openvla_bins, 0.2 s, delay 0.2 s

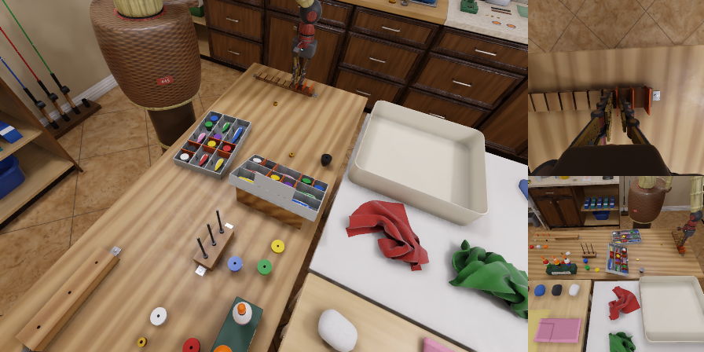R 156 -437 1141, -5 59 81, 89 39 -23, 13. Base. Camera 707, 5 -59 -81

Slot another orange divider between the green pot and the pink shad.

128 128 128 128 128 128 0 128 128 128
